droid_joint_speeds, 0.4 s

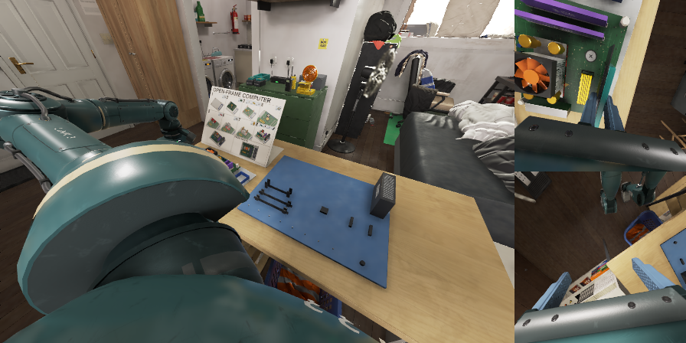R joints 113 67 -81 123 -65 109 -119, 329 -268 295, 1 1 -100, 0 100 1, 110. L joints 74 122 -93 87 100 -73 71, 125 692 85, 0 0 -100, -95 -31 0, 14. Torso joints 379. Base. Head 57 40. Camera 76 72 497, 42 64 -64, 84 -54 0

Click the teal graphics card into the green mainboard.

[0.00, -0.01, 0.00, 0.00, 0.00, 0.00, 0.00, 0.00, 0.01, -0.03, -0.08, -0.02, 0.00, 0.07, -0.01, 1.00, 0.000, 0.000, 0.000, 0.000, 0.00, 0.00]
